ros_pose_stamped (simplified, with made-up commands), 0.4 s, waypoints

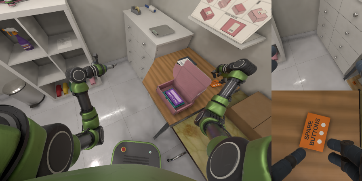R 649 -571 835, 20 -37 -91, -79 -61 8, 32, tips 0 -25 146, 12 24 147, -12 24 147. L 598 257 957, 87 6 -50, 6 -100 0, 118, tips 0 68 145, 12 -67 146, -12 -67 147. Base. Camera 104 5 1430, 54 5 -84, 9 -100 0
right_pose: {position: {x: 0.6485, y: -0.5714, z: 0.8351}, orientation: {x: 0.879, y: -0.424, z: 0.174, w: 0.128}}
right_gripper: {position: 0.0319}
right_thumb: {thumb_x: 0.0000, thumb_y: -0.0250, thumb_z: 0.1458}
right_index: {index_x: 0.0115, index_y: 0.0239, index_z: 0.1470}
right_middle: {middle_x: -0.0115, middle_y: 0.0241, middle_z: 0.1467}
left_pose: {position: {x: 0.5983, y: 0.2575, z: 0.9568}, orientation: {x: -0.865, y: -0.027, z: -0.501, w: 0.017}}
left_gripper: {position: 0.1181}
left_thumb: {thumb_x: 0.0000, thumb_y: 0.0683, thumb_z: 0.1452}
left_index: {index_x: 0.0115, index_y: -0.0668, index_z: 0.1465}
left_middle: {middle_x: -0.0115, middle_y: -0.0670, middle_z: 0.1465}
base: {forward: 0.0000, left: 0.0000, turn_left: 0.000}

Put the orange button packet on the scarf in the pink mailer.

right_pose: {position: {x: 0.6719, y: -0.6043, z: 0.7987}, orientation: {x: 0.826, y: -0.563, z: 0.026, w: 0.024}}
right_gripper: {position: 0.0876}
right_thumb: {thumb_x: 0.0000, thumb_y: -0.0532, thumb_z: 0.1460}
right_index: {index_x: 0.0115, index_y: 0.0518, index_z: 0.1471}
right_middle: {middle_x: -0.0115, middle_y: 0.0516, middle_z: 0.1469}
left_pose: {position: {x: 0.5983, y: 0.2575, z: 0.9566}, orientation: {x: -0.865, y: -0.027, z: -0.501, w: 0.016}}
left_gripper: {position: 0.1179}
left_index: {index_x: 0.0115, index_y: -0.0671, index_z: 0.1464}
left_middle: {middle_x: -0.0115, middle_y: -0.0666, middle_z: 0.1464}
